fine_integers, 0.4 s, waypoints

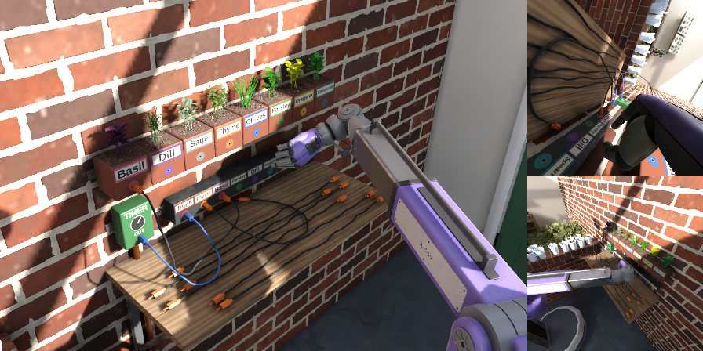R 763 -225 171, 87 23 -44, -31 94 -14, 9, tips 15 27 122, 15 67 123, 6 36 87, -9 32 78, -18 32 71. Base. Camera -41 696 878, 58 -62 -53, -73 -68 0
76272,-22485,17146,-4134,19861,620,937,1481,2734,12173,1525,6721,12285,632,3620,8675,-864,3163,7842,-1827,3225,7057,0,0,0

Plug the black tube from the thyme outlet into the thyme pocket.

76263,-22527,7650,-4138,19868,617,948,1508,2707,12172,1530,6667,12261,632,3625,8687,-914,3102,7775,-1823,3259,7119,10,0,1
